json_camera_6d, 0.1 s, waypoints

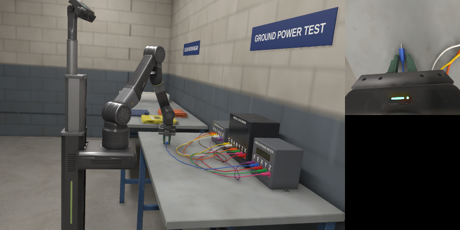R -39 183 1935, -5 87 50, 100 8 -4, 22. Base. Camera 1370, 7 -98 -17
{"arm": {"position": [-0.039, 0.183, 1.935], "rotation": [0.070, -0.494, 0.867, 0.996, 0.077, -0.037], "gripper": 0.022}, "base": [0.000, 0.000, 0.000]}

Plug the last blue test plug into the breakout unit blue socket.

{"arm": {"position": [-0.039, 0.183, 1.935], "rotation": [0.078, -0.496, 0.865, 0.996, 0.071, -0.049], "gripper": 0.000}, "base": [0.000, 0.000, -0.001]}
